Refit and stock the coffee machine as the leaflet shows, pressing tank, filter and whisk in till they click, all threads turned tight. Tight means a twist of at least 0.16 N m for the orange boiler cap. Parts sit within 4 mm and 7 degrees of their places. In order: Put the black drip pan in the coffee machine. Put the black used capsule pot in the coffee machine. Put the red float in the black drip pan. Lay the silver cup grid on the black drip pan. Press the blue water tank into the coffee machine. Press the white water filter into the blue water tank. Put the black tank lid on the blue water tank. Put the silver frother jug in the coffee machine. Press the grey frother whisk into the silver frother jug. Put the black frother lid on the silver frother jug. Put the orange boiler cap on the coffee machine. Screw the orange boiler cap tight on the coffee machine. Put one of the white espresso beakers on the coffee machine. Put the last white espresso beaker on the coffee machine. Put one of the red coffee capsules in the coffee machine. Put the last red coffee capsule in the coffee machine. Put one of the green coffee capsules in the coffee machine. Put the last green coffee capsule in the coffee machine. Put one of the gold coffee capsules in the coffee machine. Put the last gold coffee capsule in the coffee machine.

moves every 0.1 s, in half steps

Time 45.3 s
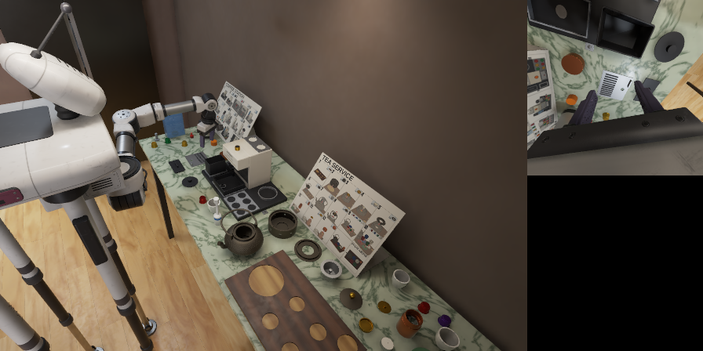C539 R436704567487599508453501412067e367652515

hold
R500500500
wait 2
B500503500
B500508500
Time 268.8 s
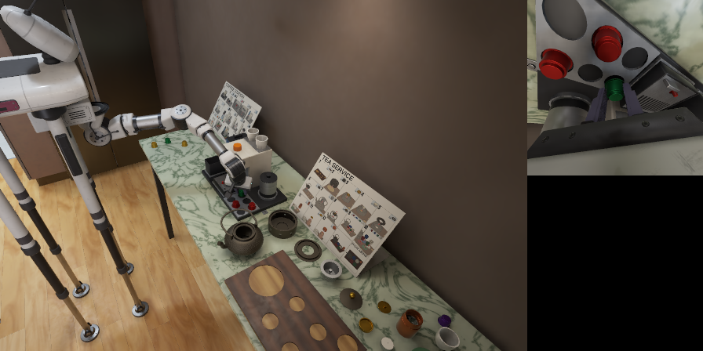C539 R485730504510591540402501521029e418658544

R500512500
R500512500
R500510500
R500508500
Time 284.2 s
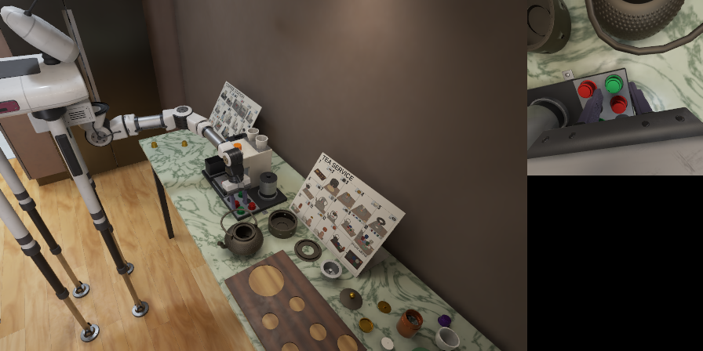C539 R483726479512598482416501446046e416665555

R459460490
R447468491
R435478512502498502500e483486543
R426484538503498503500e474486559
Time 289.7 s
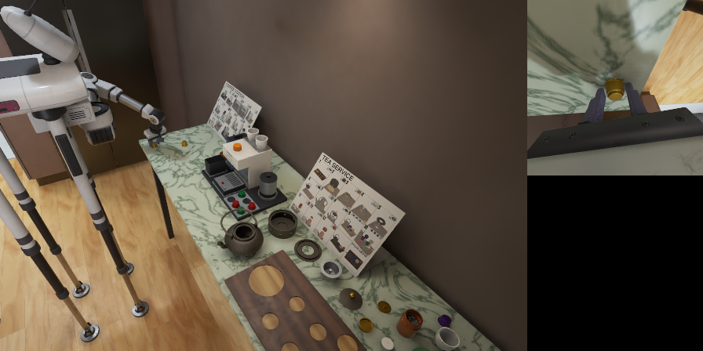C539 R352738611470591528433501426030e288649604

hold
hold
R500500500500500500495
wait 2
R502482500
R507464496
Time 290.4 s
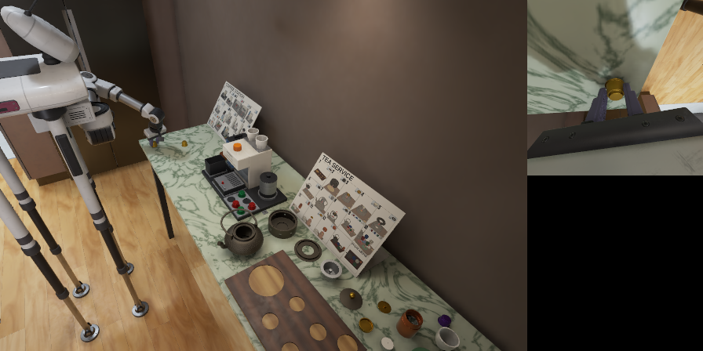C539 R352735611470591528433501426029e287648604

R522456479
R538460459e534488515
R558466438e566498531
R573474421500502500500
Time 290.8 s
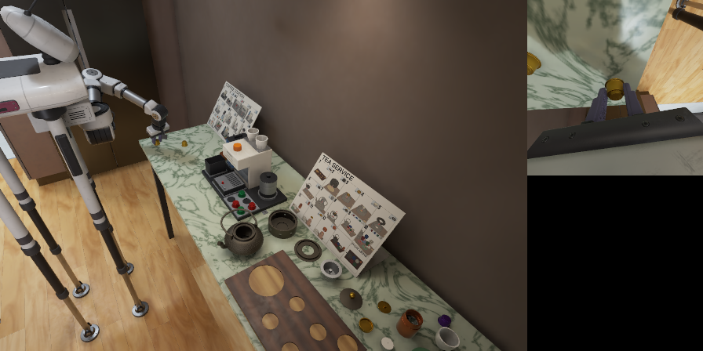C539 R362727600470591529433501426029e295645607

R581482411500504502500
R583490409500504502500
R585494408498506500500
R585494408498506498500
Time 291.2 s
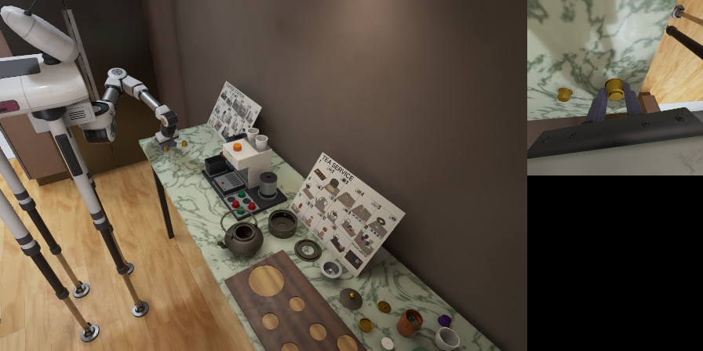C539 R377725583470591530431501428029e323646614

R583494409500506500500
R583496409500506500500
R585496410500508500500
R585494410500508500500e635516463
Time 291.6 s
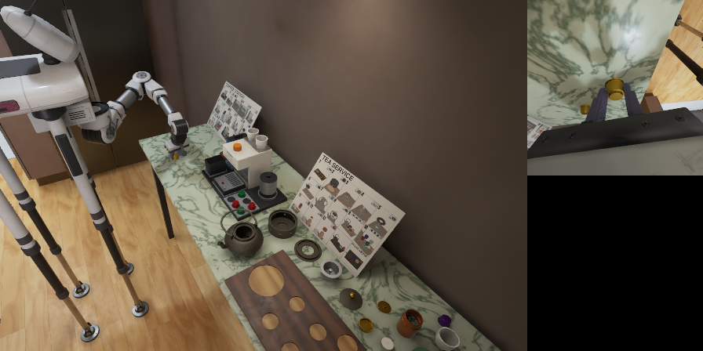C539 R398724561472591532427501432029e355648611

R585494408500508500500
R585496408498508498500
R585496410500510498500e611478425
R585494410500510500500e603472417
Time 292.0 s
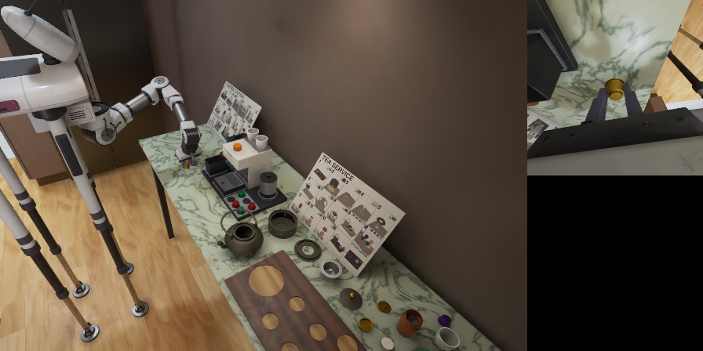C539 R416723542474591533422501437029e381648598

R587494408500508498500
R585496408500508498500
R585496410500508500500
R585496410500508500500
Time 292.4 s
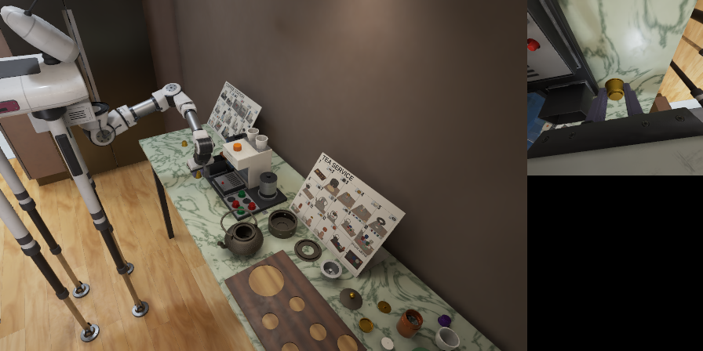C539 R434721522475591534419500441029e401648579

R585496410500506498500
R585496410500506498500e553494394
R588498414500506498500e547494388
R591498417e542510389
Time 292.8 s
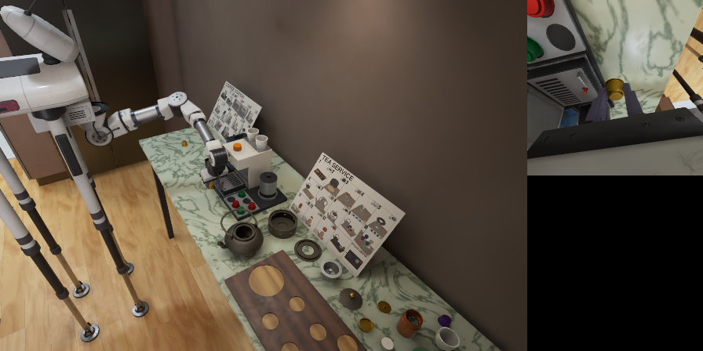C539 R452720502477591535417500445029e413649556

R586504432500504498500
R580508452
R570516483
R559524508
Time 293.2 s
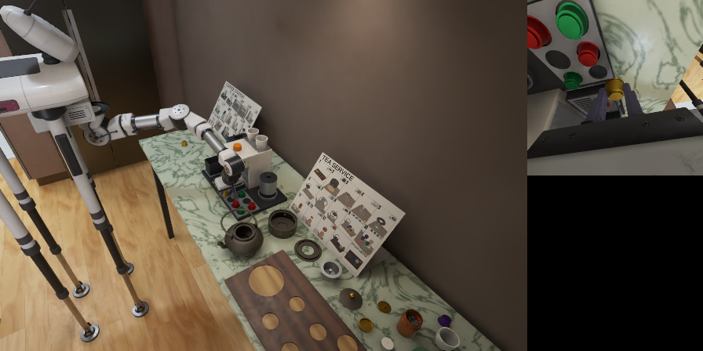C539 R468722494477591535416500446029e418655537

R543530521
R529532522
R517526515
R508518507
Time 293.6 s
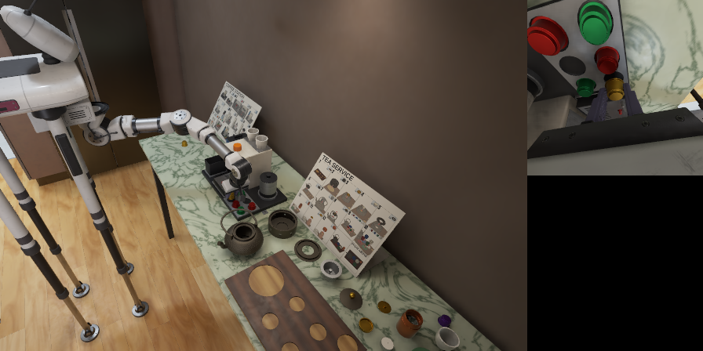C539 R473728497478591535416500446029e419660535

hold
hold
R500500500
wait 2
R498504500
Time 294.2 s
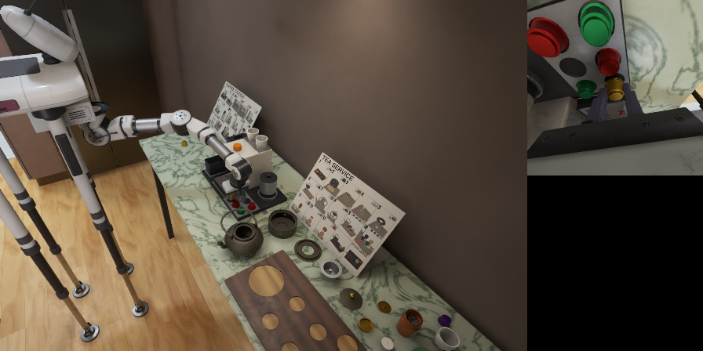C539 R473729497478591535416501446029e419660534

R498508498498500498500
R500510498
R500510498498500498500
R500512500
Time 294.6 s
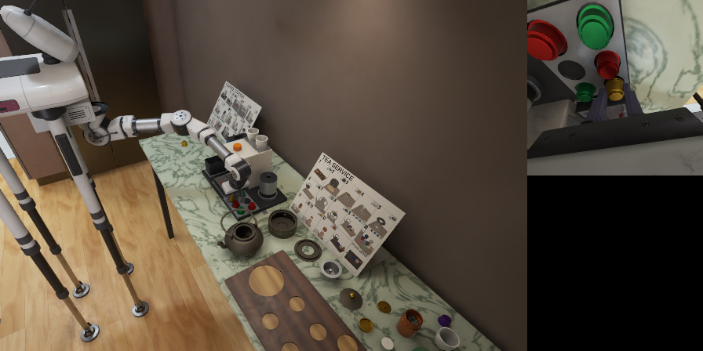C539 R473731497479592534416501446029e419661535

R500512500
R500510500
R500506500
hold
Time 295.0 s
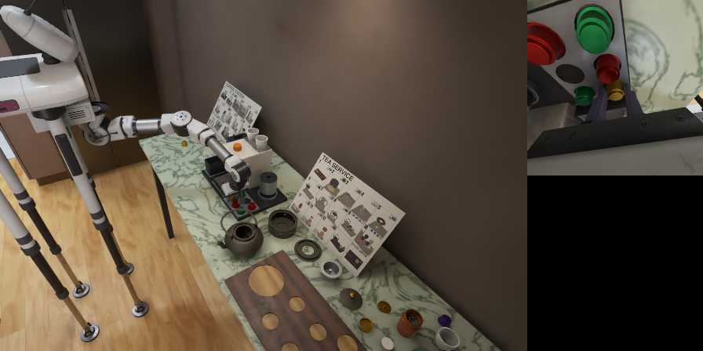C539 R473733497479592534416501446029e419662535

hold
R500502500500500500510
R500502500500500500509
hold
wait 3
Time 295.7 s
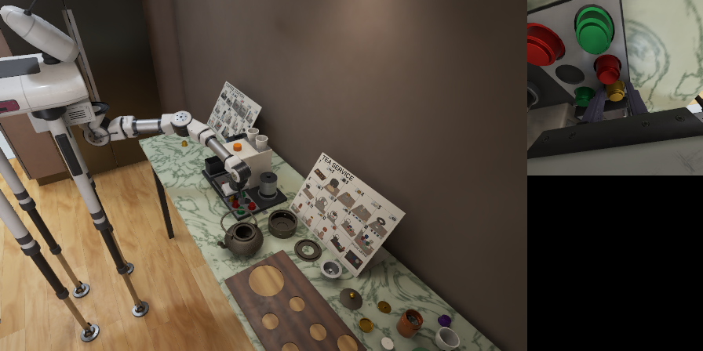C539 R473733497479592534416501446038e419662535

R500500500
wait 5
R505482495500500500508
R508466488
R499456476
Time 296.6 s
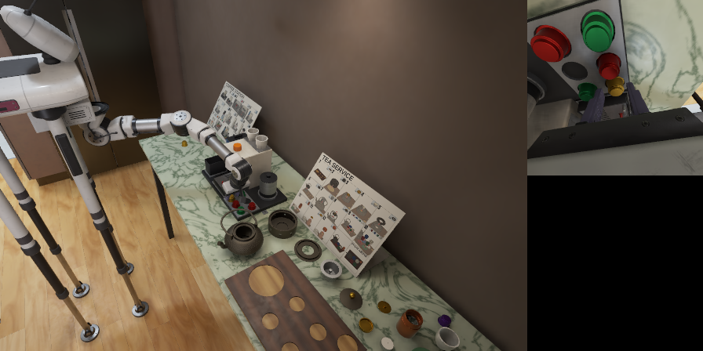C539 R474728495479592534416501446046e419661534

R487456468
R473460469
R458468476
R443478500498500498500
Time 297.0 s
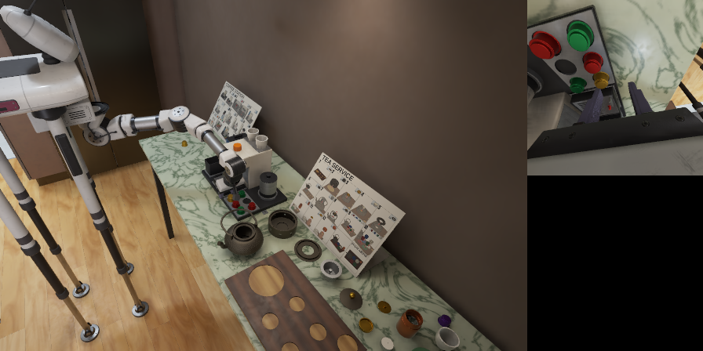C539 R467720489479592534416501446046e419656534

R430486525
R418490555496498499500
R409492573494498499500
R407496583491500498500
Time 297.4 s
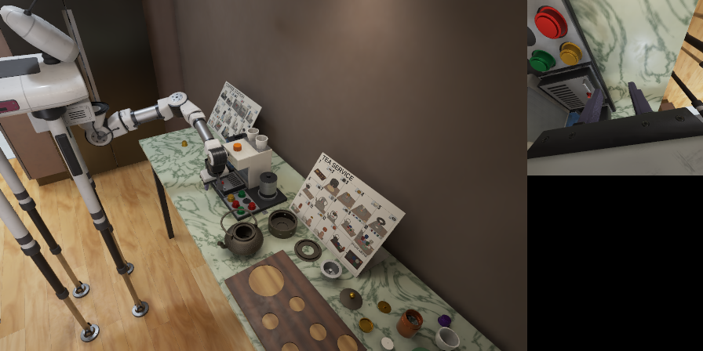C539 R450719501482593531416501446046e413649554

R408498585491500496500
R410498587491500496500
R413498588489498496500
R418498593489498494500
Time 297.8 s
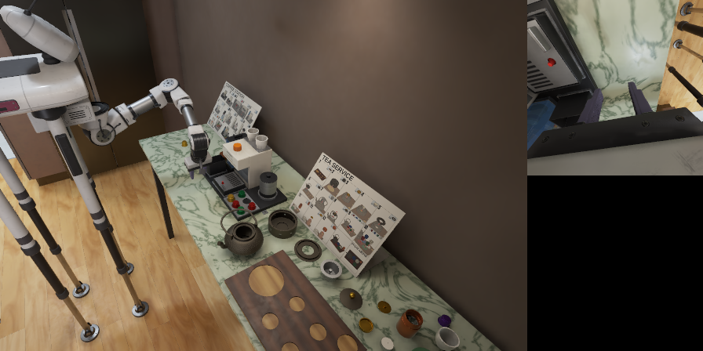C539 R431718520486596524416501446046e399643579

R423500596489500494500
R427500600489500494500
R434498602489500494500
R441498607488500492500
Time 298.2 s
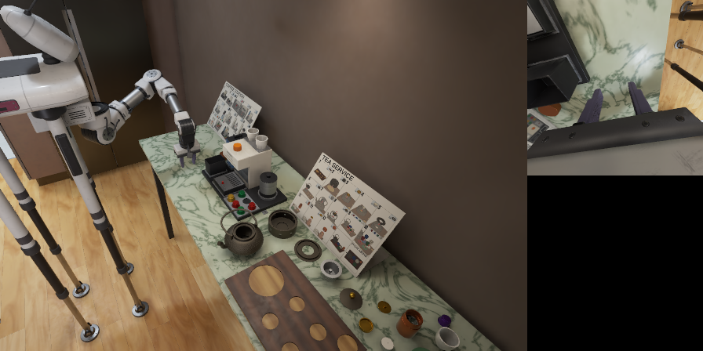C539 R416718541491598516416501446046e373641601

R445500608486500493500
R450500611489500494500
R457498614490500494500
R462498617490500494500
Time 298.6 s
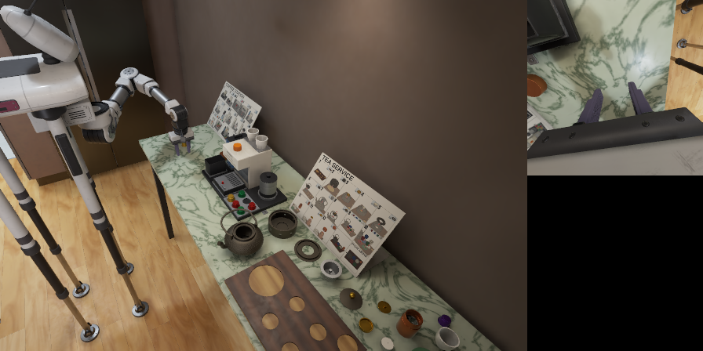C539 R406718565496600508416501446046e341644613

R466500618490500494500
R470500619493500495500
R475500620493500497500
R475504620495500497500
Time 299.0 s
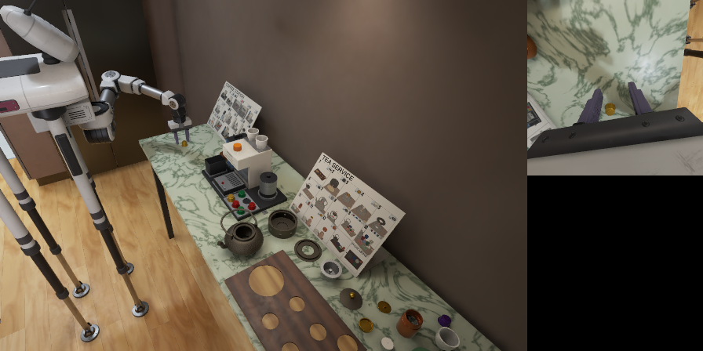C539 R400718591499600501416500446046e316650614

R472508618497500497500
R475516610
R479526594
R486534567500500500500
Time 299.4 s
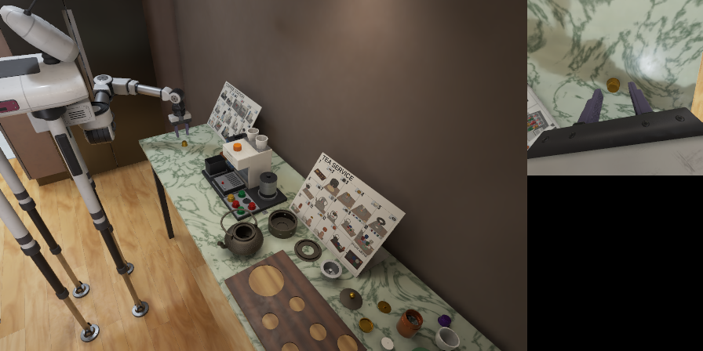C539 R394722613501600500416501446046e305654613

R492532539e492526502
R496526517
R499516504
R500508500
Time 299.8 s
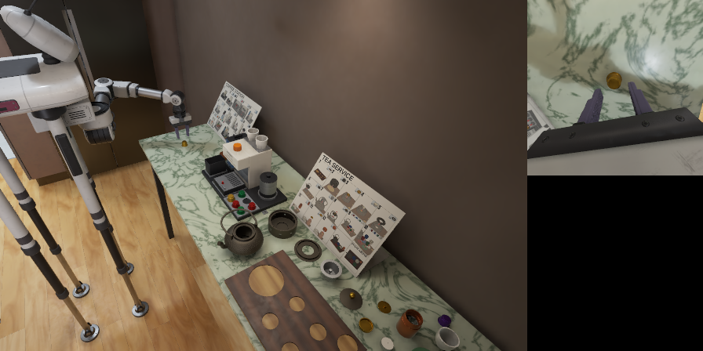C539 R394727616501600500416501446046e304658613

hold
hold
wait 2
R502512502
R503526503
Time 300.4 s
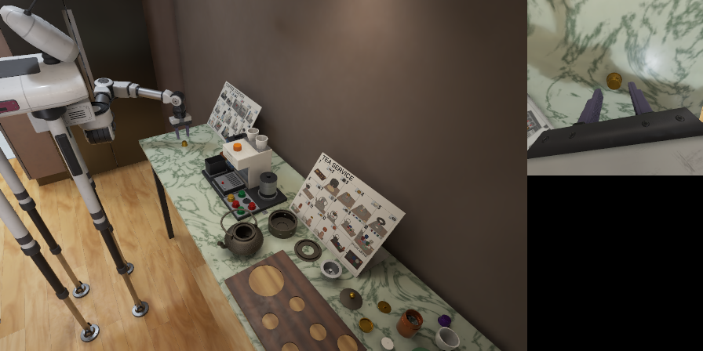C539 R394728616501600500416501446046e304659613

R503540503502498502500
R500544502
R500538502
R500526500
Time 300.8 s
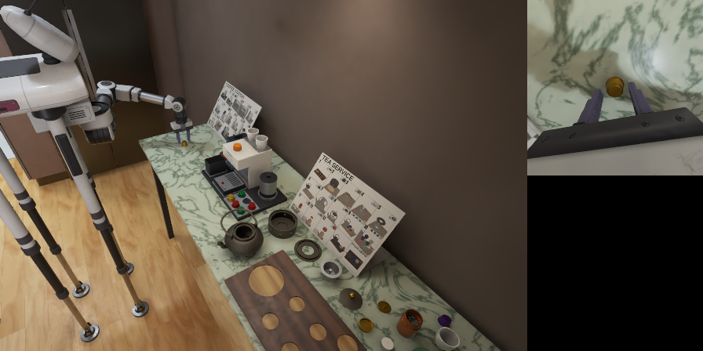C539 R394736617500600501416500445046e305663614

R500516500
R500510500
hold
R500502500
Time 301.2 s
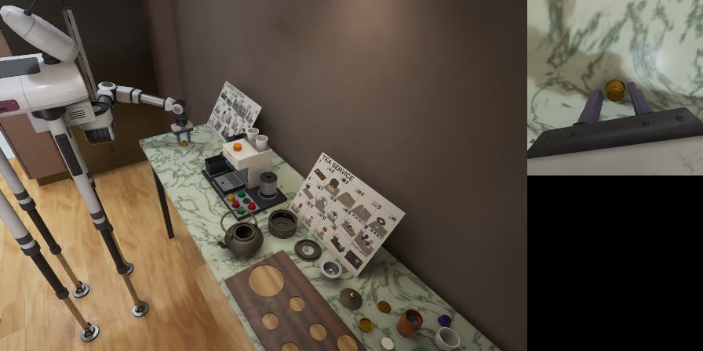C539 R394739617500600501416501445046e305664614

hold
hold
R500500500500500500479
hold
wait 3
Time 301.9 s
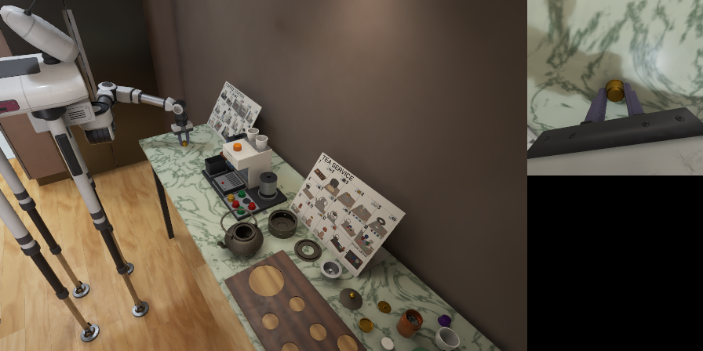C539 R394739617500600501416501445030e305664614

hold
hold
R500500500500500500494
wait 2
R502482498
R503464493
R507454474
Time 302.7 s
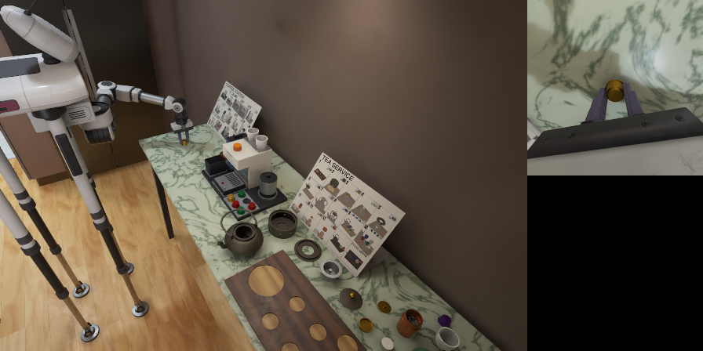C539 R394735616500600501416501445029e305662614

R513454448
R519460418
R525466396
R528472383
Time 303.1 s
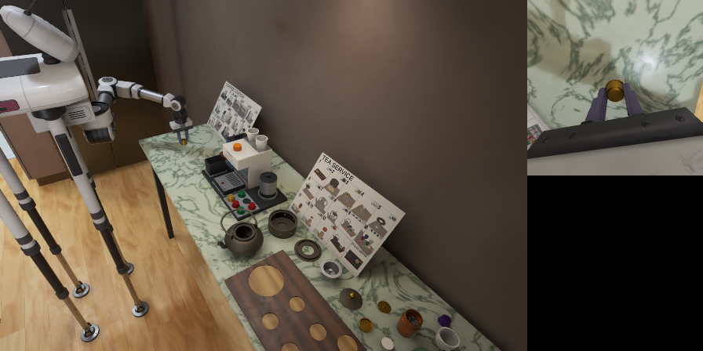C539 R398726601500600502416501445029e310657614

R528478382
R528482382
R529484379
R532486381e595492502
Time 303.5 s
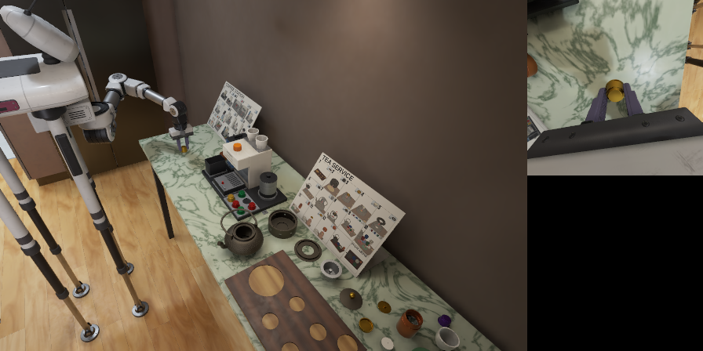C539 R404722575500600502416501445029e325652616

R534486382e607494495
R538484383
R543484386
R550484389
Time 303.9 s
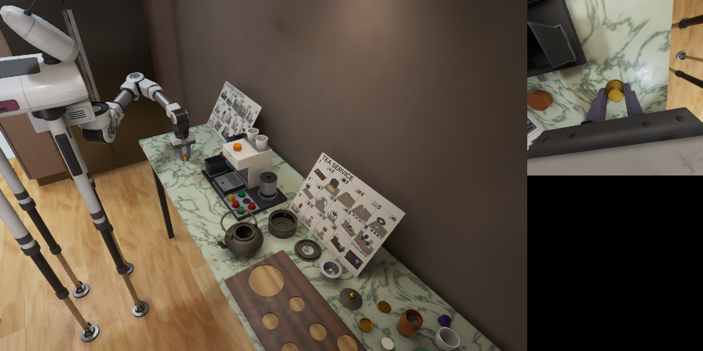C539 R412719550500600501416501445029e350650613

R554484390
R559484393500500500500
R564484396
R570484399
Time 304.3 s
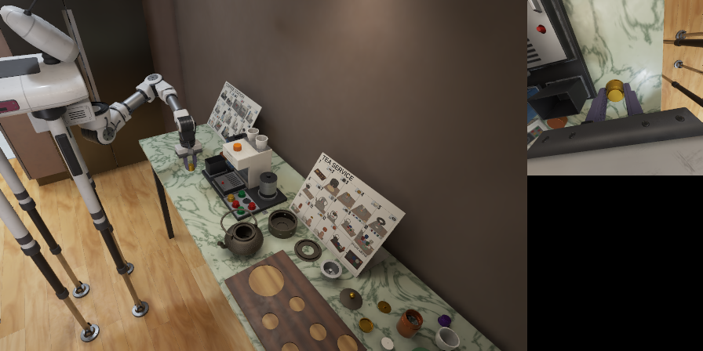C539 R425716527500600502416501445029e376647601

R575484404
R580484407
R583486411
R588488416
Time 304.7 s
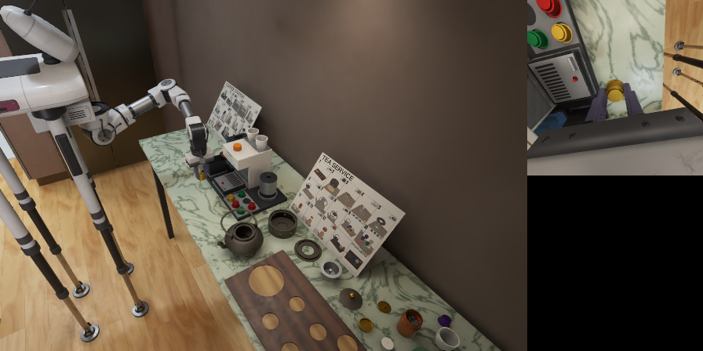C539 R442712507500600501416500445029e396646584

R593490419
R599494426
R602502433
R600512450
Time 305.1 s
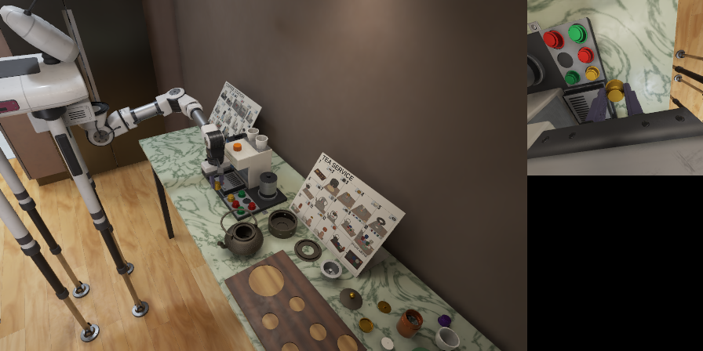C539 R462711490500600501416500445029e410649563

R594522472502502498500
R588534499
R580546522
R574556537
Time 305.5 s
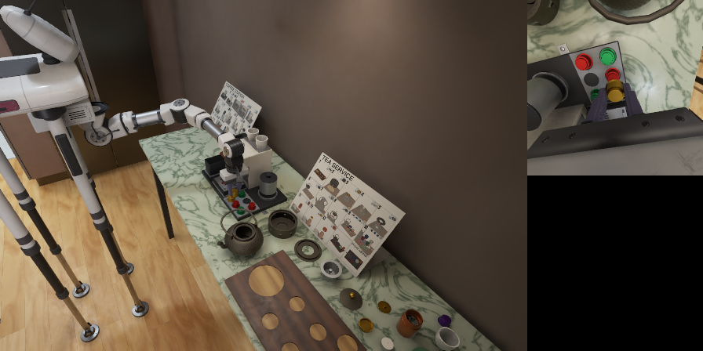C539 R480717488500600501416500446029e416655550

R567560543
R549554537
R532542526
R516528515
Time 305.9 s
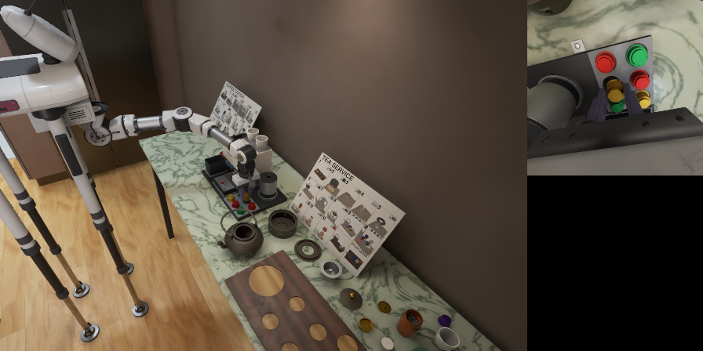C539 R491728494500600501416501446029e418663546

R506518509
hold
R500502502
hold
R500500500
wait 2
R500502500
